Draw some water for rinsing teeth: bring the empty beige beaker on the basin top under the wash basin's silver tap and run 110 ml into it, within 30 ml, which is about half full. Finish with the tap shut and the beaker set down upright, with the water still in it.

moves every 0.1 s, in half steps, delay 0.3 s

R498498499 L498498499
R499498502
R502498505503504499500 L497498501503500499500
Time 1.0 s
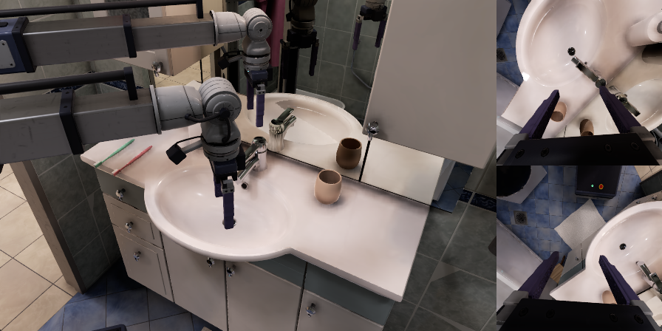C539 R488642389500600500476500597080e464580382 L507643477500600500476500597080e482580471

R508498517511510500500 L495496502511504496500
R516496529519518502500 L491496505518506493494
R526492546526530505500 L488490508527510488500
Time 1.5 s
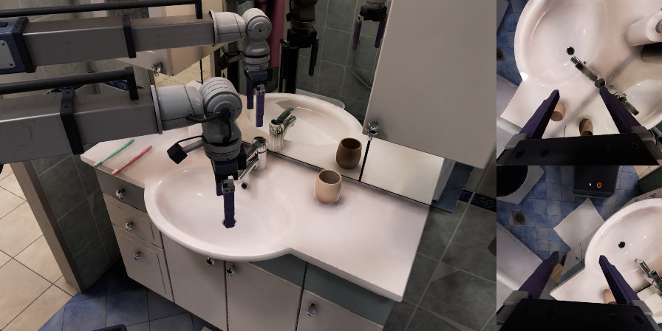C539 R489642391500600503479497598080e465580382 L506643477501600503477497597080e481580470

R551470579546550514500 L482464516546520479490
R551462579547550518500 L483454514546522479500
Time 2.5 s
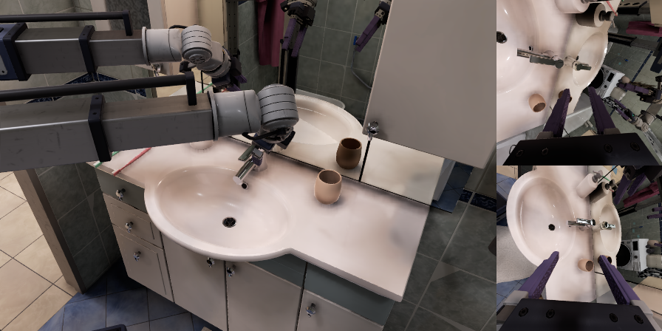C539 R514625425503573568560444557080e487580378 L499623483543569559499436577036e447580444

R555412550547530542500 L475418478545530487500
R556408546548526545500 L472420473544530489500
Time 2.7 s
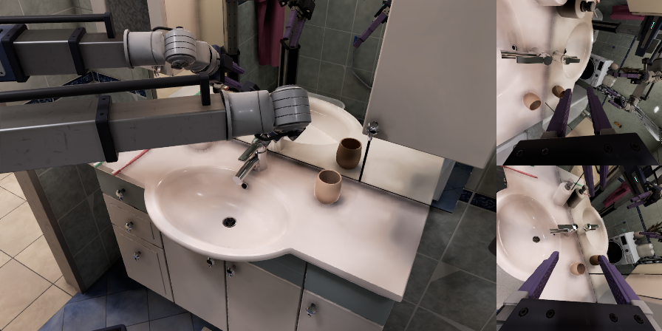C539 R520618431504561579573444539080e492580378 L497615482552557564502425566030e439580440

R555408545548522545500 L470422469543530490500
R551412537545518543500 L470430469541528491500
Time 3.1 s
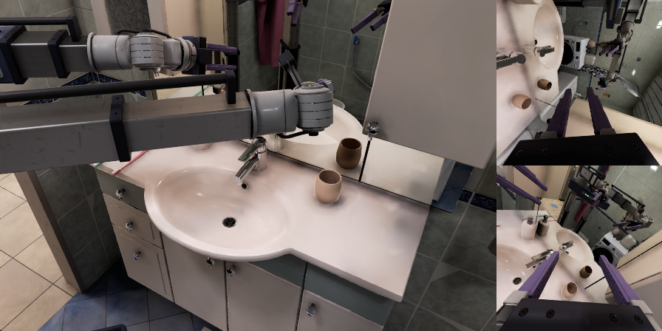C539 R532601442508534594593463505080e502580379 L493599477570531564506408539030e424580436

R528446521528508527500 L477462477525516498500
R517464512519504517500 L484476487516510498500
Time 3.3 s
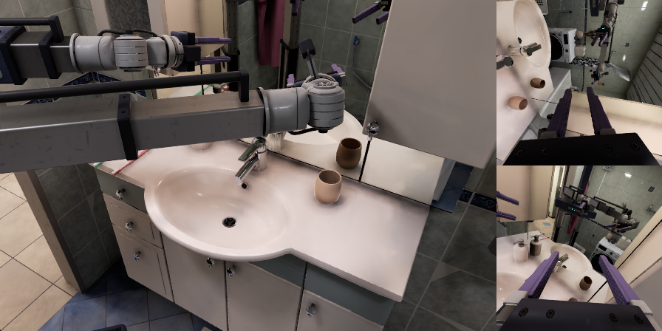C539 R537593446510521597597478494080e506580380 L490593474577520560507403524030e416580436

R508478506511502509500 L492486492509506499500
L497492497
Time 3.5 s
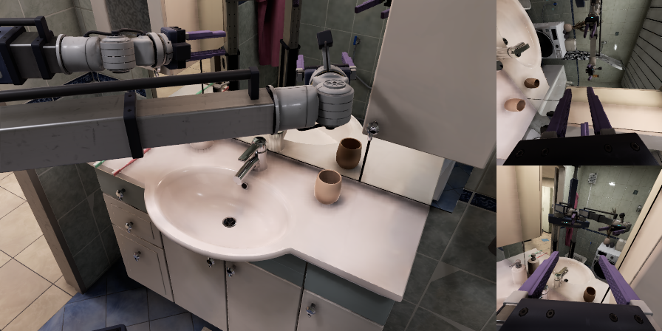C539 R542586449512509599599492489080e509580382 L487587471582512556507401512030e411580435

hold
hold
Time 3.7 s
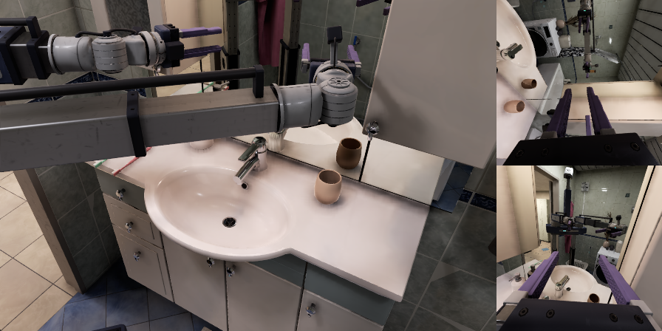C539 R544582450514504599599500486080e511580383 L485585469584508554507400505030e407580435

hold
R497498501
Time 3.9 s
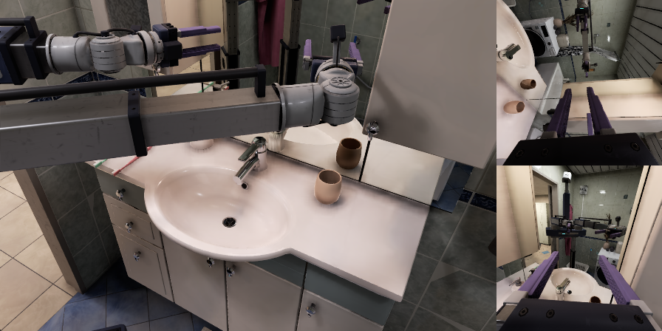C539 R545581450514502599599502486080e511580383 L485585469585508553507400504030e407580435

hold
R496496500 L496496500501500498500
hold
R497498501
L498498499500500500500
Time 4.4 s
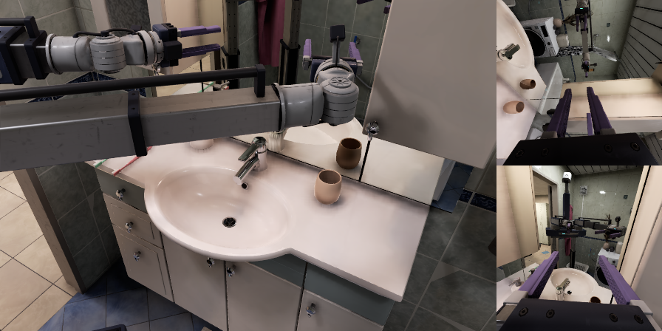C539 R544581450514502599599502486080e511580384 L485584469585507553506400504030e407580435

hold
hold
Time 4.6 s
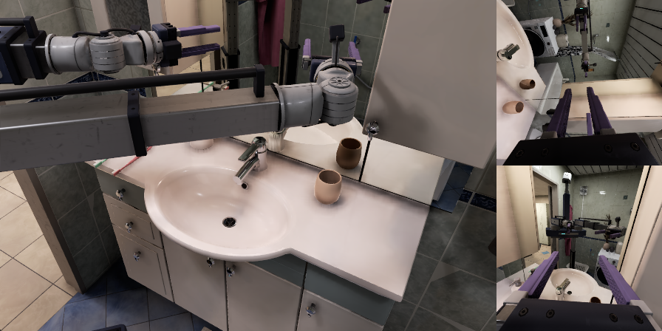C539 R544581450514502599599502486080e511580384 L485584469585507553506400504030e407580435

R498500499 L500500500
R498504499e500508500 L498506499e500508500
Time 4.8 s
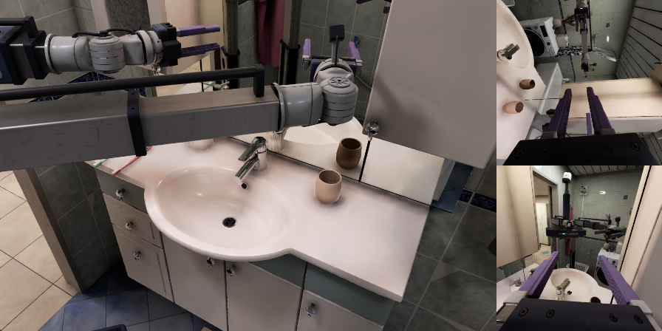C539 R544581451514502599599502486080e511580384 L485584469585507553506400504030e407580435

R498512499e500516500 L497514501e500516500
R498520499e500524500 L497522501e500524500
R498528499e500530500 L500528500e500530500
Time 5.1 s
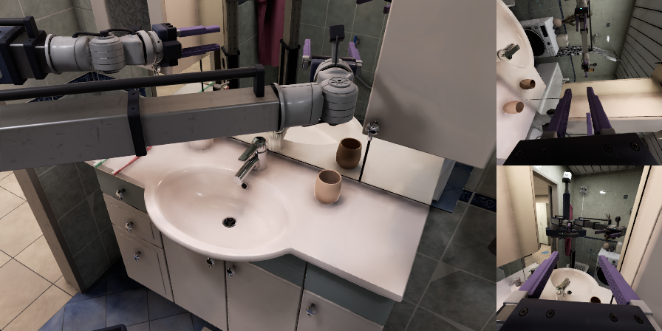C539 R544581450514502599599502486080e511580384 L485584469585507553506400504030e407580435

R498534499e500536500 L500534500e500536500
R497542501e500542500 L498542499e500542500
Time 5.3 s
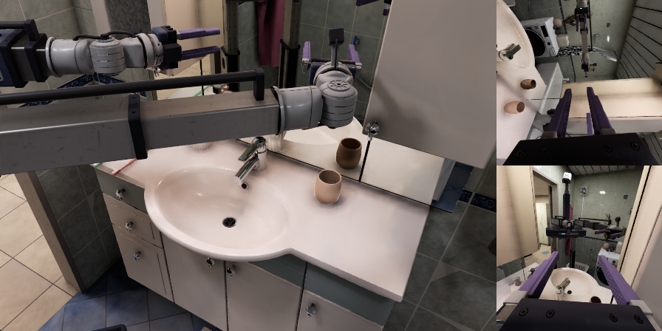C539 R544583450514502599599502486080e511581384 L485586469585507553506400504030e407581435

R497548501e500546500 L498548499e500546500
R499554502e500548500 L498554499e500548500
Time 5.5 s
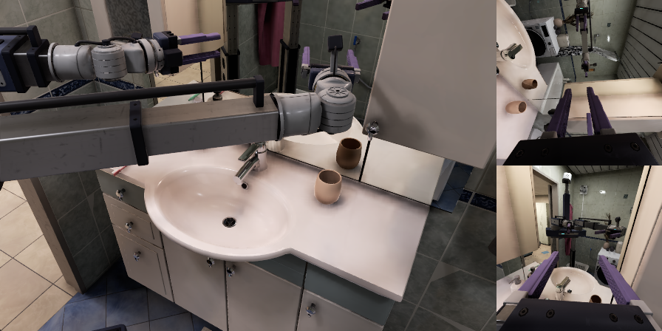C539 R544586450514502599599502486080e511584384 L485590469585507553506400504030e407584435

R500556500e500546500 L498556499e500546500
R498554499502500501500e500546500 L497554501e500546500
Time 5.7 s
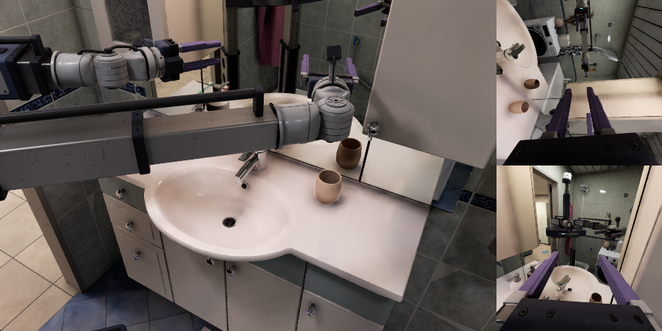C539 R544591450514502599599502486080e511588384 L485594469585507553506400504030e407588435

R498552499e498546499 L498552499e500546500
R498548499e500546500 L498548499e500546500
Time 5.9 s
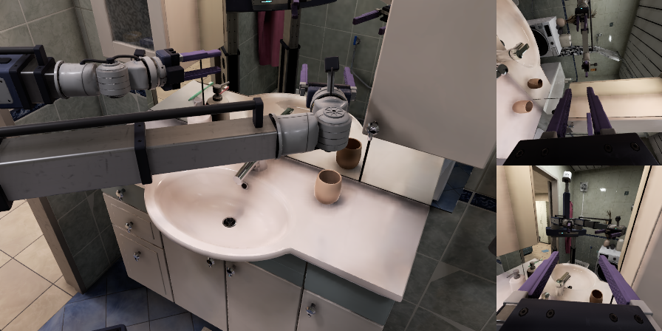C539 R544597451514503599599502486080e511593384 L485600469585508553507400504030e407593435

R498548499e500546500 L498550499e500546500
R498548499e500546500 L499550502e500546500
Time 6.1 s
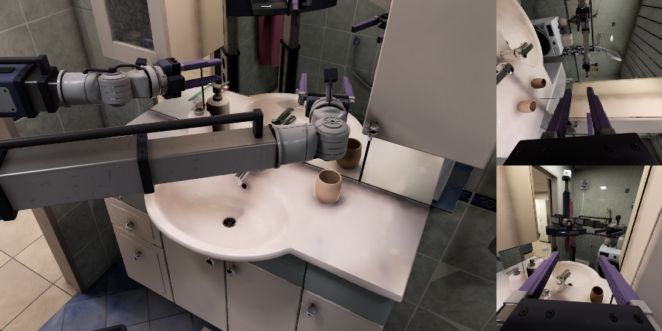C539 R544602450514503599599502486080e511598384 L485605469584509553507400504030e407598435

R498548499e500546500 L499550502e500546500
R500548500e500546500 L498548499e500546500
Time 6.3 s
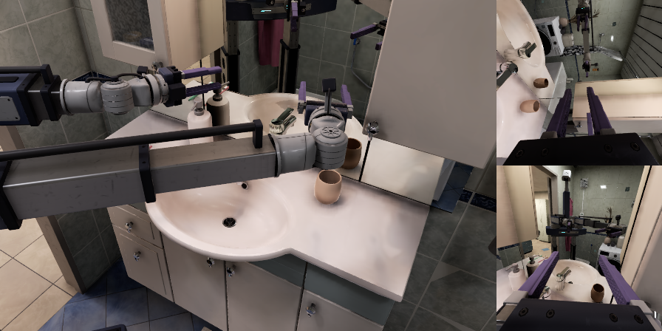C539 R544607450514503599599502486080e511603384 L485610469585508553507400504030e407603435

R499550502e500548500 L498550499e500548500
R497550501e500546500 L498550499e500546500
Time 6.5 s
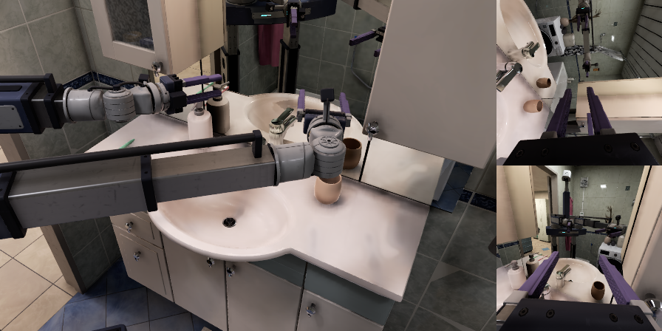C539 R544612450514503599599502486080e511608384 L485615469584509553507400504030e407608435

R497550501e498546499 L498550499e500546500
R498550499e500546500 L498552499e500546500
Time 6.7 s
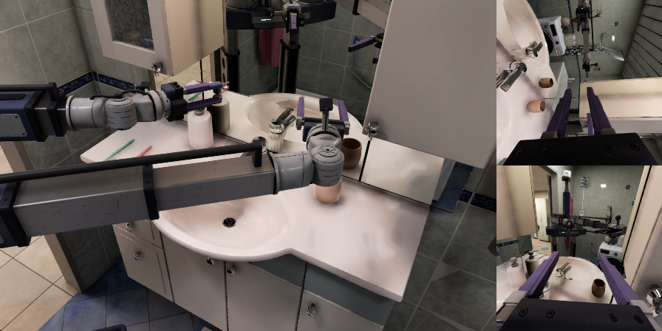C539 R544617450514503599599502486080e511613384 L485620469585508553507400504030e407613435

R498552499e500546500 L498552499e500546500
R498548499e500546500 L500548500e500546500
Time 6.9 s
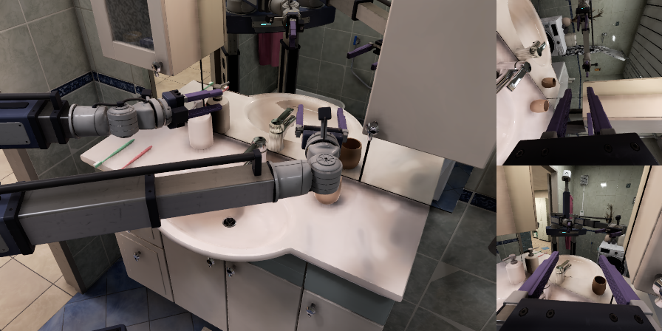C539 R544622451514503599599502486080e511618384 L485625469585509553507400504030e407618435

R498548499e500546500 L500548500e500546500
R500548500e500546500 L498548499e500546500
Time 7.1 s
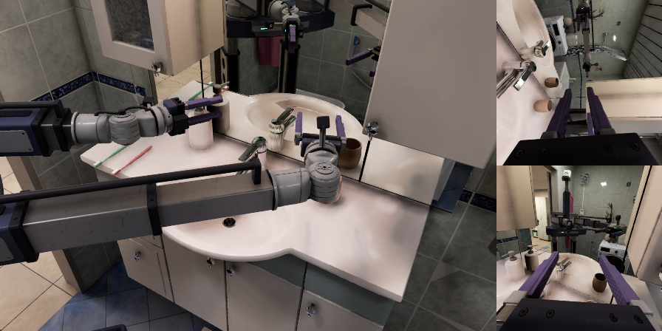C539 R544627450514503599599502486080e511623384 L485630469585509553508400505030e407623435

R500550500e500548500 L497550501e500548500
R498550499e500548500 L497550501e500548500
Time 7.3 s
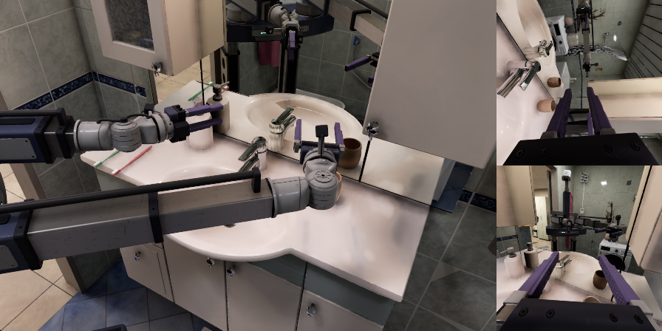C539 R544632450514503599599502486080e511628384 L485635469585509553507400504030e407628435

R498548499e498546499 L500550500e500546500
R498550499e500546500 L498550499e500546500
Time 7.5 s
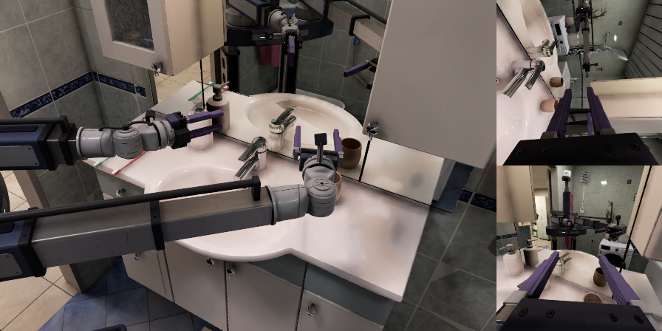C539 R544637450514503599599502486080e511633384 L485640469585508553507400504030e407633435

R500548500e500546500 L498548499e500546500
R497550501e500546500 L498550499e500546500
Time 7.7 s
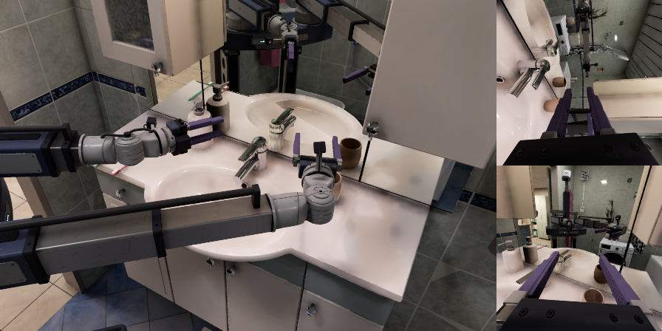C539 R544642450514503599599502486080e511638384 L485645469585509553507400504030e407638435

R497550501e499546502 L500550500e500546500
R497550501e500546500 L500552500e500546500
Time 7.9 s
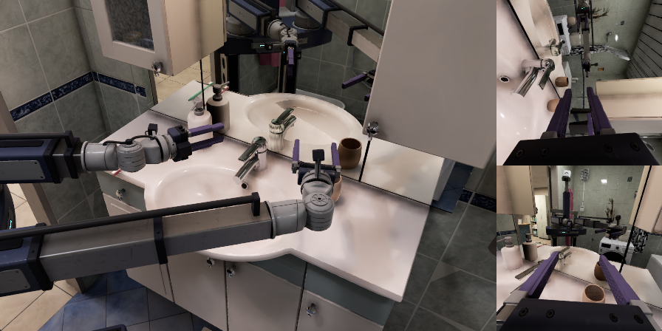C539 R544647450514503599599502486080e511643384 L485650469585509553507400504030e407643435

R500550500e500546500 L497550501e500546500
R500550500e500548500 L497550501e500548500
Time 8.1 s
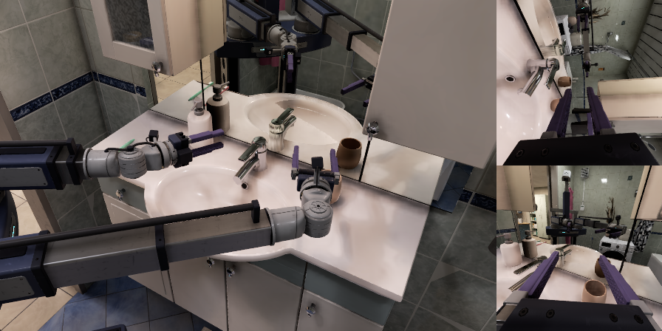C539 R544652450514503599599502486080e511648384 L485655469585509553507400504030e407648435

R498550499e500546500 L498550499e500546500
R498548499e498546499 L500548500e500546500
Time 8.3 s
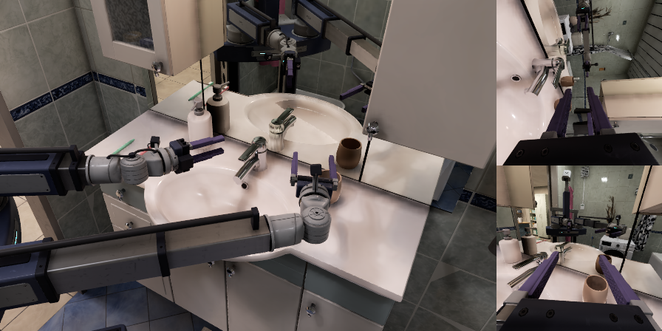C539 R544657450514503599599502486080e511653384 L485660469585509553507400505030e407653435

R498544499e500546500 L500544500e500546500
R500536500e500546500 L498538499e500546500
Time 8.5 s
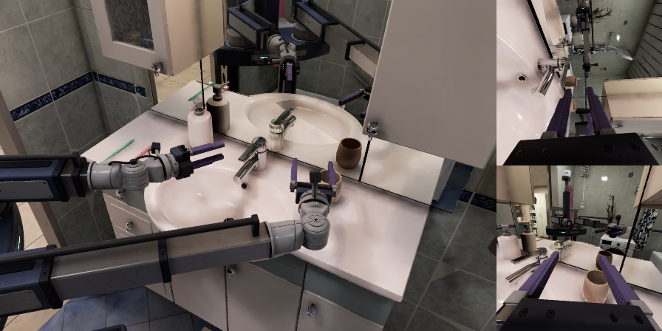C539 R544662451514503599599502486080e511658384 L485665469584509553507400504030e407658435

R500528500e500538500 L498530499e498538499
R498520499e500524500 L498520499e500524500
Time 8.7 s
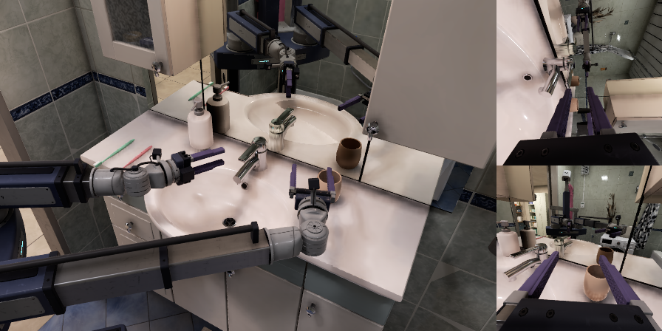C539 R544667450514503599599502486080e511663384 L485670469585508553507400504030e407663435

R498512499e498514499 L500510500e500514500
L498504499
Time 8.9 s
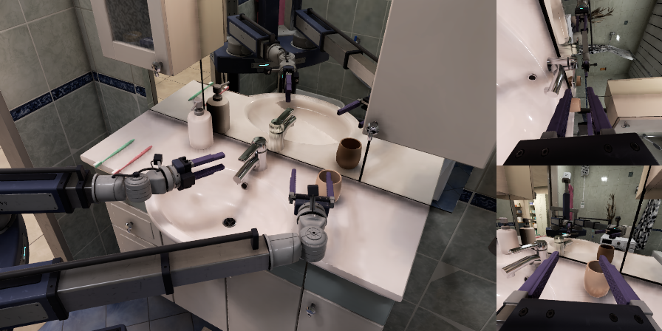C539 R544671450514502599599502486080e511668384 L485674469585507553506400504030e407668435

hold
hold
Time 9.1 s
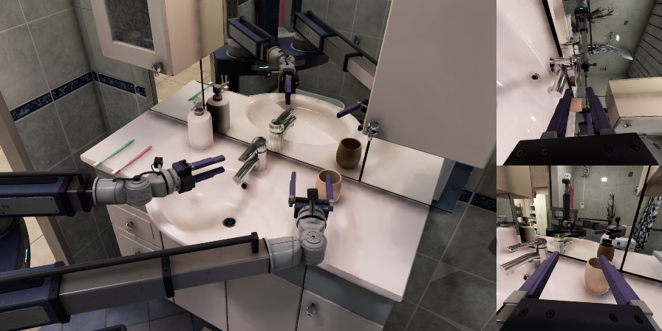C539 R544673450514502599599502486080e511671384 L485676469585507553506400504030e407671435

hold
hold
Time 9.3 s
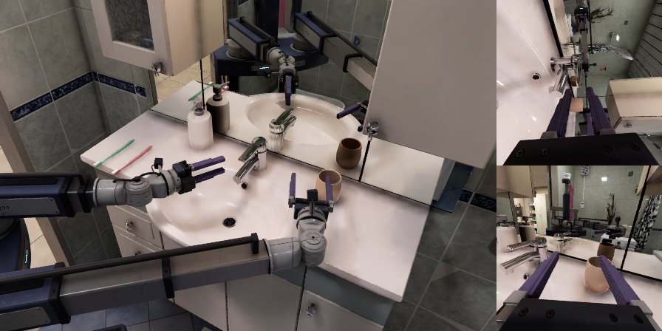C539 R544673450514502599599502486080e511672384 L485676469585507553506400504030e407672435

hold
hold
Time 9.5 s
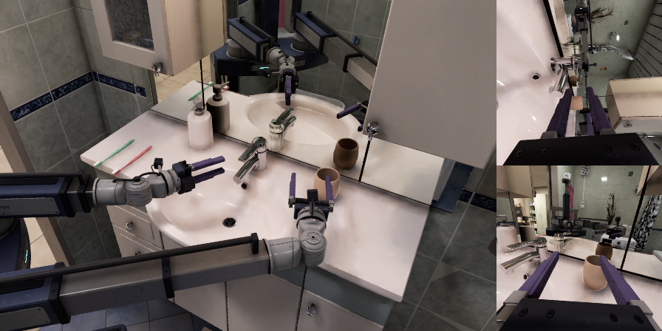C539 R544673450514502599599502486080e511672384 L485676469585507553506400504030e407672435

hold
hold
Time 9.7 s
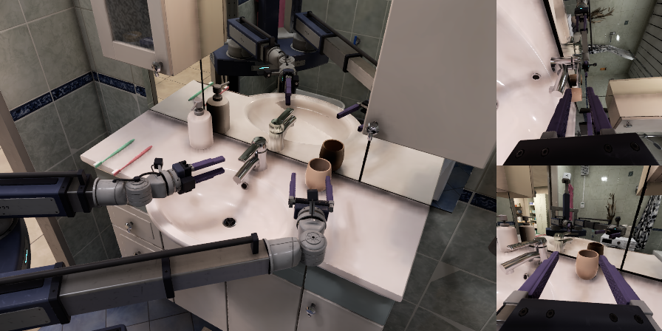C539 R544673450514502599599502486080e511672384 L485676469585507553506400504030e407672435

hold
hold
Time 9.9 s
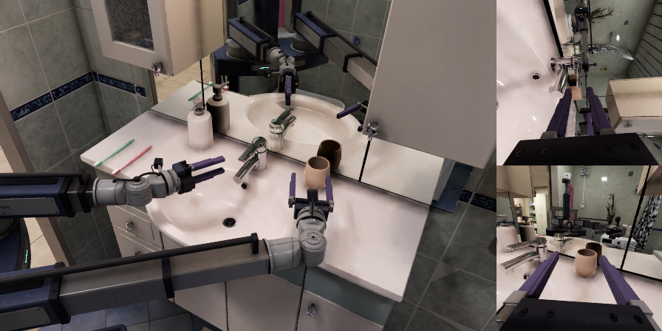C539 R544673450514502599599502486080e511672384 L485676469585507553506400504030e407672435

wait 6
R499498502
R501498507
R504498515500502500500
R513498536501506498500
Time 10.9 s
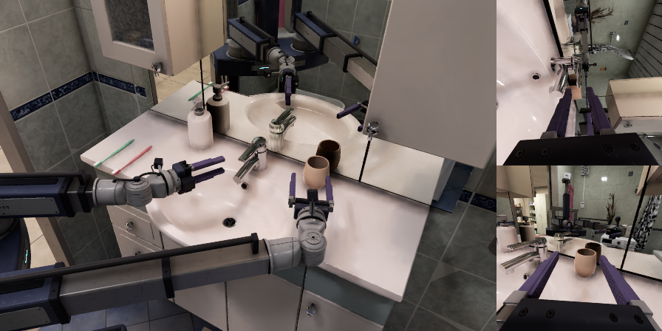C539 R544673450514502599599502486080e511672384 L485676469585507553506400504030e407672435

R522498555499510497500
R527500564499512497500 L499498502
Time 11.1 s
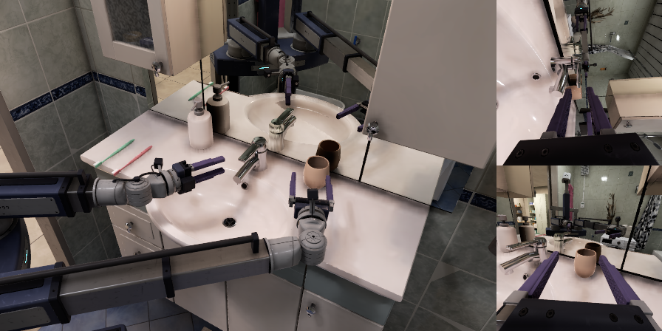C539 R545673451514502599599502486080e511672384 L485676469585507553506400504030e407672435

R527502559498514499500
R519500541498512499500
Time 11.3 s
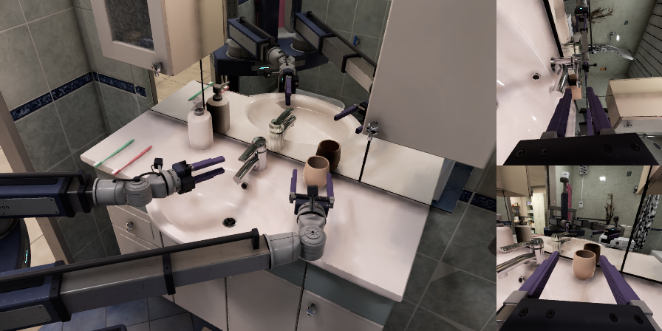C539 R546673456516502599599502484080e511672387 L485676469585507553506400504030e407672435

R509500524499508497500
R503498508
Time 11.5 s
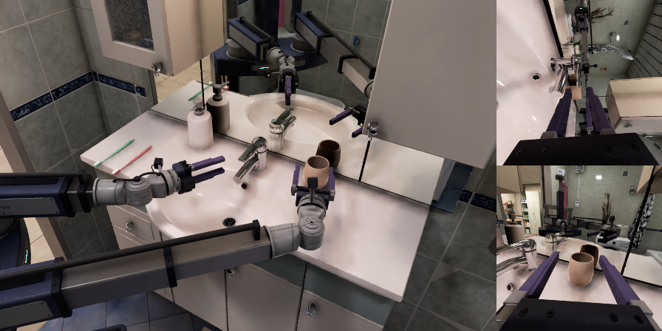C539 R549673462521502598598501479080e512672393 L485676469585507553506400504030e407672435

R499498502500502500500
hold
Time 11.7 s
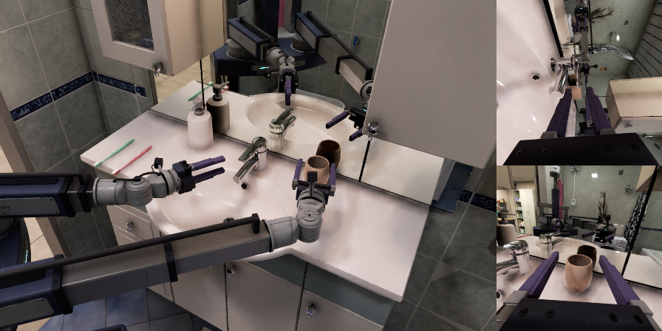C539 R551674466524503597597500476080e512672398 L485676469585507553506400504030e407672435

hold
hold
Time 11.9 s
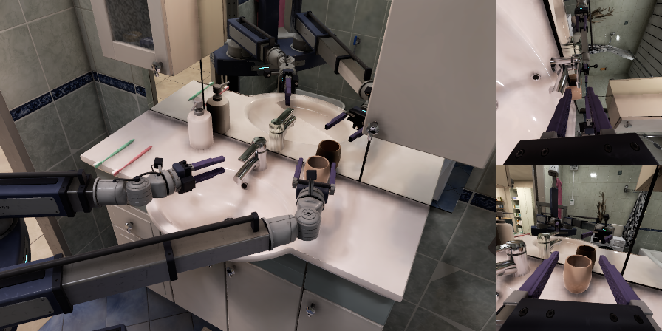C539 R551674467526503597597500474080e511672399 L485676469585507553506400504030e407672435

hold
hold
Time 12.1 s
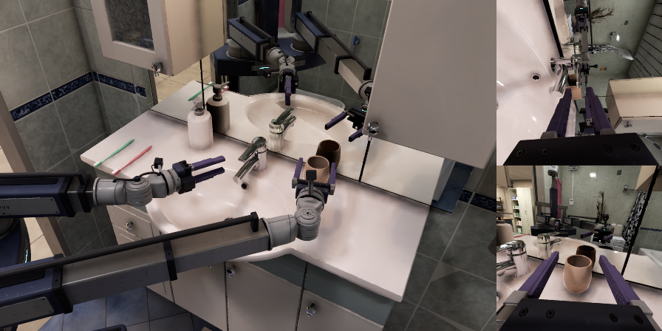C539 R551674467526503597597500474080e511672399 L485676469585507553506400504030e407672435

R501496498
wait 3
R499502502
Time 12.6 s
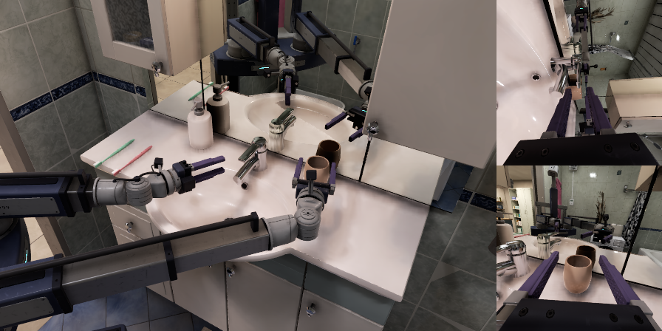C539 R552674467526503597597500474080e511672399 L485676469585507553506400504030e407672435

R501506507496502500500
R504518517490502502500
R508530527485502504500
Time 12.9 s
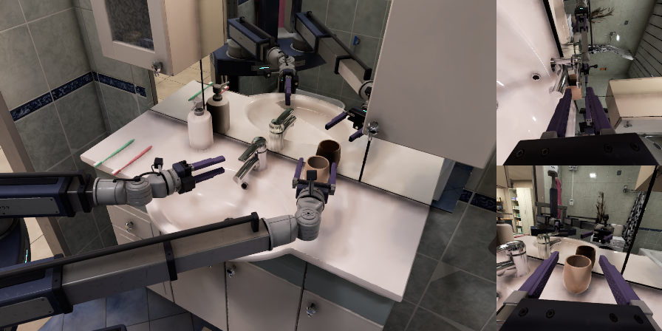C539 R552674467526503597597500474080e511672399 L485676469585507553506400504030e407672435

R511540535482502505500
R509542539481502505500
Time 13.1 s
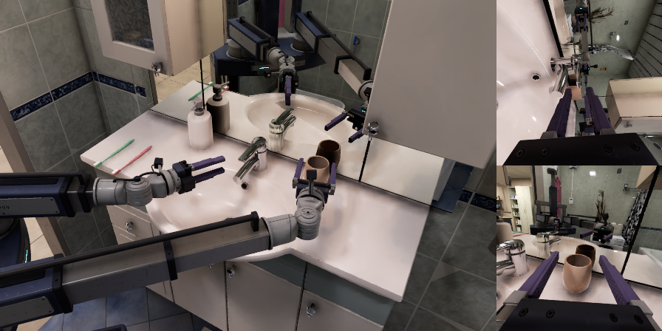C539 R552675467526505596596500474080e511672400 L485676469585507553506400504030e407672435

R509540539481502505500
R508532536485502504500
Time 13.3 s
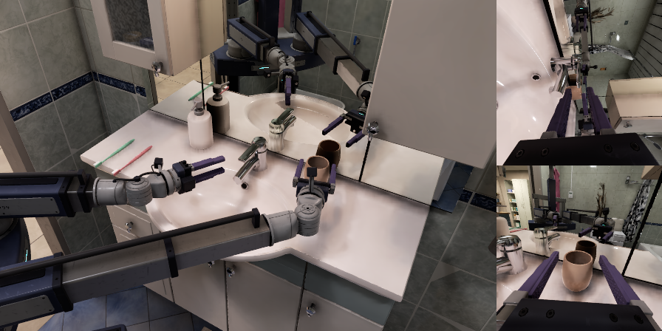C539 R553679471527510596596500473080e512672402 L485676469585507553506400504030e407672435

R506522531489500504500
R506514522493500501500
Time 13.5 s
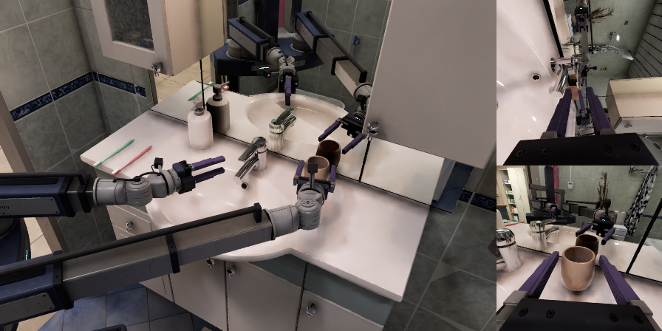C539 R554683475527518595596500472080e513672406 L485676469585507553506400504030e407672435

R504506515496500500500
R501502507
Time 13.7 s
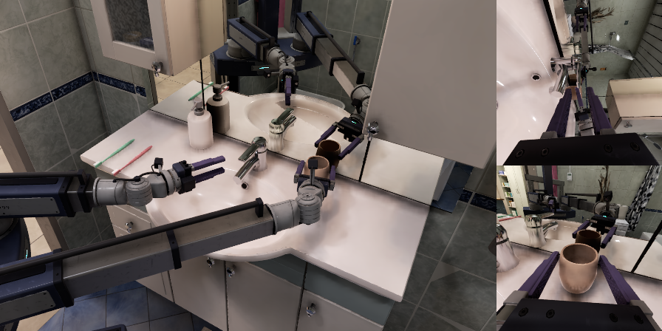C539 R555686478527523594596500472080e514672411 L485676469585507553506400504030e407672435

hold
hold
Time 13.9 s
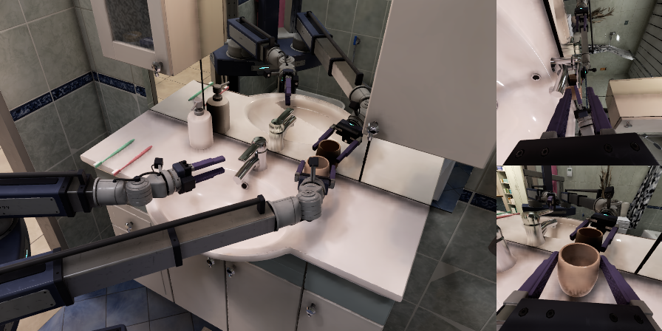C539 R556688481527525593596500472080e515672413 L485676469585507553506400504030e407672435

R498498499500500500460
R498498499500500500460
